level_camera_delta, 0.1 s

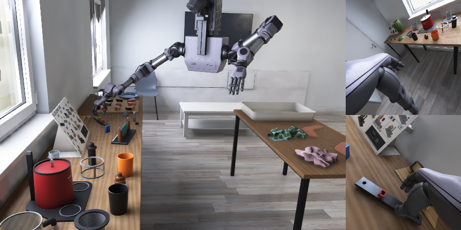R -544 669 2260, 0 100 0, -82 0 -58, 45, tips 15 17 124, 23 77 126, 5 77 126, -11 40 66, -27 38 59. L 359 337 1690, 0 100 0, 41 0 91, 96, tips 15 12 123, 26 -105 124, 5 -106 125, -16 -106 122, -40 -102 103. Base. Camera 743, 1 28 96, 100 -3 0

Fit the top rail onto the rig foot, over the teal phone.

R500505500500500500501t500500500i500500500m500500500r500500500l500500500 L500500500 B500500500
